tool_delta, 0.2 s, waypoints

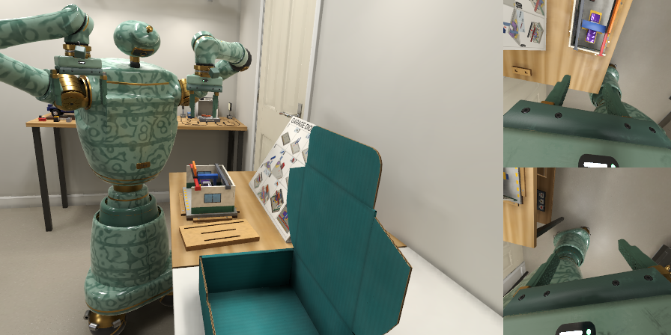R -486 114 943, 0 100 0, -72 0 -70, 110. L -150 145 1063, -1 100 -1, -97 -1 -25, 60. Base. Camera 410, 2 29 96, 100 -6 0

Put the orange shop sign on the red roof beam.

done
